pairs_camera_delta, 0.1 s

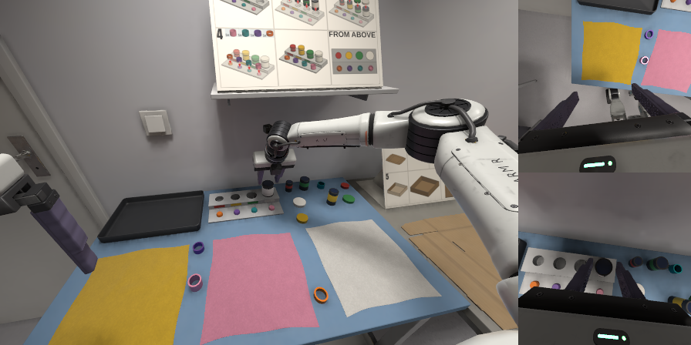R 35 27 708, -8 47 88, 99 -9 14, 55. L -310 144 242, 0 85 53, 91 -22 36, 128. Base. Head -25 32. Camera 490, 0 -85 -53

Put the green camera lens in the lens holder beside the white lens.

R: position x=+3 y=-1 z=-1 | L: position x=+0 y=+0 z=+0 | base forward=+0 left=+0 turn_left=+0.0 | head pan=+0.1 tilt=+0.2
